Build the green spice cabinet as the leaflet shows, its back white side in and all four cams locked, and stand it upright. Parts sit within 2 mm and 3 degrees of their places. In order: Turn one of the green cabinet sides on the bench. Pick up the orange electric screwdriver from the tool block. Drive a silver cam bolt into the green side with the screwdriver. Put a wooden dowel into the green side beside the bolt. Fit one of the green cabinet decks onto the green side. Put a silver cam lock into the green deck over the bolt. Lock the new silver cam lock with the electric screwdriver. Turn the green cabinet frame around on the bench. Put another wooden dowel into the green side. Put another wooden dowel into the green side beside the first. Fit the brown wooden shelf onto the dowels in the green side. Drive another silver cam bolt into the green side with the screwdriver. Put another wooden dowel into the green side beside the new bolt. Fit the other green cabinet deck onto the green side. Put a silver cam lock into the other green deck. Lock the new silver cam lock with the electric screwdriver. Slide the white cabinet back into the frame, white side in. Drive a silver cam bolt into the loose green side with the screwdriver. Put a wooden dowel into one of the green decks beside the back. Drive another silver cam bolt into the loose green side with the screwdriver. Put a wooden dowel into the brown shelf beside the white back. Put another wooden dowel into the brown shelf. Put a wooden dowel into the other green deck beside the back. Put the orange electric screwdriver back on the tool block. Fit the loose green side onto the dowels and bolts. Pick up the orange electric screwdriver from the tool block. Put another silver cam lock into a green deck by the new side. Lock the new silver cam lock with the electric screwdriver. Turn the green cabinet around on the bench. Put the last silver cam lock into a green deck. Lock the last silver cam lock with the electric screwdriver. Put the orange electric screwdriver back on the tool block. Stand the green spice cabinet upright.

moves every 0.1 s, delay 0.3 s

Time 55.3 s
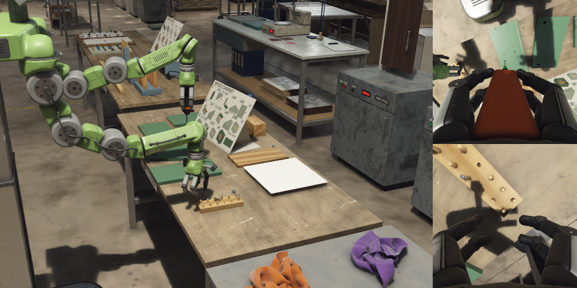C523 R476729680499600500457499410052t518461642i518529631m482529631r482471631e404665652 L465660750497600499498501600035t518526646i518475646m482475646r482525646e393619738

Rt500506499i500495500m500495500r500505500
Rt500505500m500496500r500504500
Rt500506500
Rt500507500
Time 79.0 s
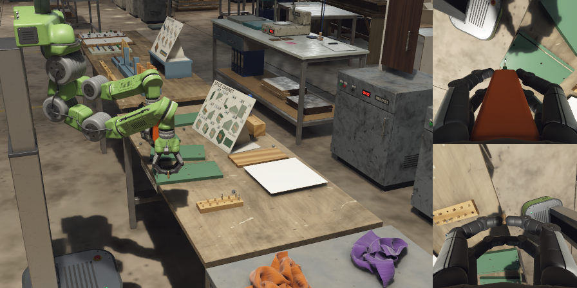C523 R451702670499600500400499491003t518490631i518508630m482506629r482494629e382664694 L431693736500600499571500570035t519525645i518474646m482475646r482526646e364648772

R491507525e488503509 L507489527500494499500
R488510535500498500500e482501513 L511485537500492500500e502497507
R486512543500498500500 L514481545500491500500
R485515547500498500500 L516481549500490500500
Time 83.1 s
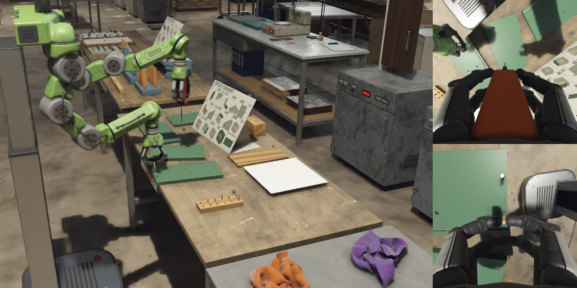C523 R425733755499600499403499475003t518490631i518508630m482506629r482494629e365680710 L455668804500600500527499596035t519525645i518474646m482475646r482526646e381627799

R499500500500500500500
hold
hold
hold
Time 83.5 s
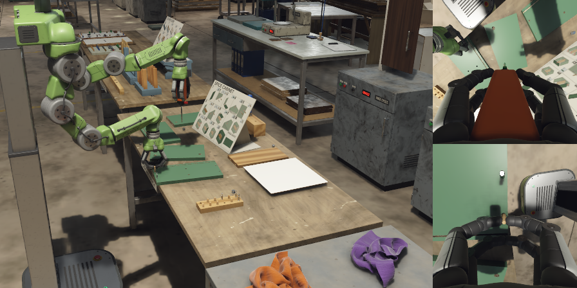C523 R425737756498600499403498475003t518490631i518508630m482506629r482494629e365681710 L455668804500600500527499596035t519525645i518474646m482475646r482526646e381627799

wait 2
R499500500
hold
R499501500
R499502501
R499503500
R499503500
hold
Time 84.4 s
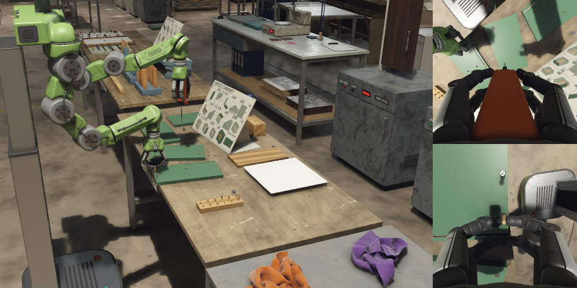C523 R426738756498600499403498475003t518490631i518508630m482506629r482494629e365681710 L455668804500600500527499596035t519525645i518474646m482475646r482526646e381627799

hold
hold
hold
hold
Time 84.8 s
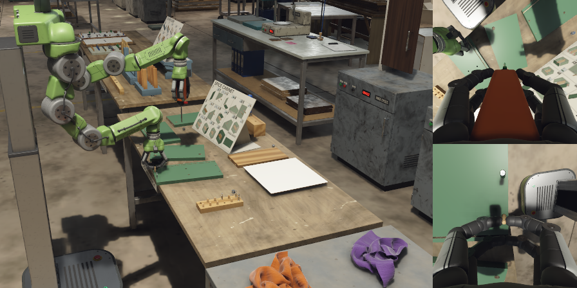C523 R426738756498600499403498475003t518490630i518509630m482506629r482494629e365681710 L455668804500600500527499596035t519525645i518474646m482475646r482526646e381627799

hold
R499503499t500513492i500479485m500483488r500517488
R499506499t500515490i500477482m500480485r500520485
R499507499
R499508499t500515491
R498509499
R498511499 Lt500469486i499544477m499543477r499457477
R498512499 Li499544477m499543477r499457477
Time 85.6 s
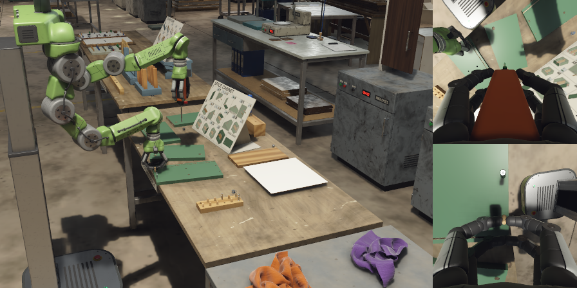C523 R426739756498600499403498475003t518490630i518509630m482506629r482494629e365682710 L455668804500600500527499596035t519525645i518474646m482475646r482526646e381627799

R498512499t500515490i500477485 Li499544477m499543477r499457477
R498511499 Li499544477m499543477r499457477
Li499544477m499543477r499457477
Li499544477m499543477r499457477
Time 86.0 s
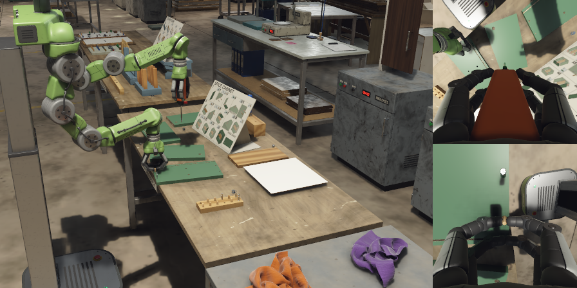C523 R426741756499600499403498475003t518491629i518510628m482506629r482494629e365682710 L455668803500600501527499596035t519525645i518474646m482475646r482526646e381627799

Li499544477m499543477r499457477
Li499544477m499543477r499457477
Li499544477m499543477r499457477
Li499544477m499543477r499457477
R497505499 Li499544477m499543477r499457477
R497503499t500511494i500481490m500484489r500516489 Li499544477m499543477r499457477
R497502499t500504498i500493497m500494497r500506497 Li499544477m499543477r499457477
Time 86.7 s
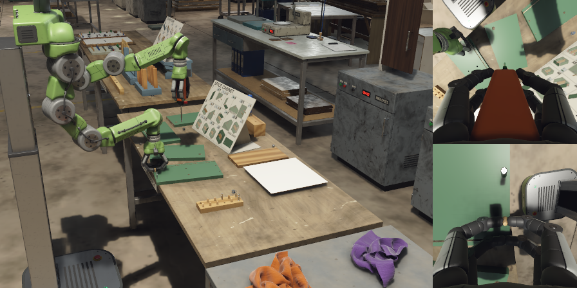C523 R426741756499600498403498475003t518491628i518510628m482506629r482494629e366682710 L455668803501600500527499596035t519525645i518474646m482475646r482526646e381627799

Rt500499500i500499500m500501500r500499500 Li499544477m499543477r499457477
Ri500501500 Li499544477m499543477r499457477
Rt500498500i500502500m500502500r500498500
R498501499500500500500t500498500i500503500m500502500r500498500
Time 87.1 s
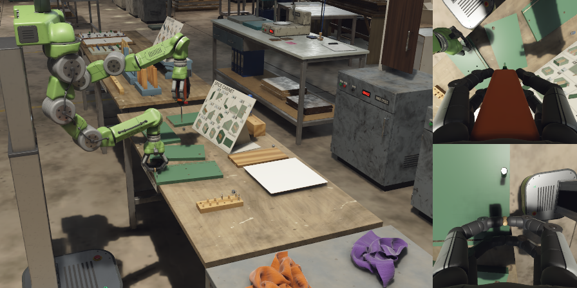C523 R426741756498600498403498475003t518491629i518510629m482506629r482494629e365682710 L456668804500600500527499596035t519525645i518474646m482475646r482526646e381627799

Rt500494501i500506500m500507500r500493500
Rt500492502i500506501m500509501r500491501
Rt500493501m500508501r500492501
Rt500497501m500505501r500495501
